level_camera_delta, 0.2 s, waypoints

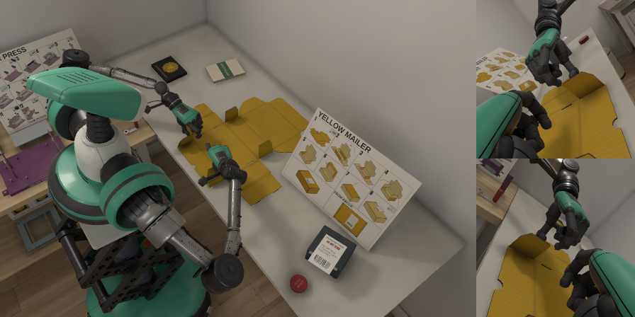R -103 1189 905, -18 91 38, -36 -42 84, 28, tips 16 17 107, 16 78 107, 6 43 74, -10 40 66, -21 39 60. L -181 1190 1027, 30 91 -27, -67 41 62, 29, tips 17 -17 107, 16 -78 108, 6 -44 74, -10 -41 66, -21 -39 59. Base. Camera 2061, -1 79 61, 100 1 0

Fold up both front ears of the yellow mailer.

R492511511515501506501t500499500i500500500m500500500r500500500l500500500 L508511490488500488502t499502501i500500500m500500500r500500500l501500500 B500500500
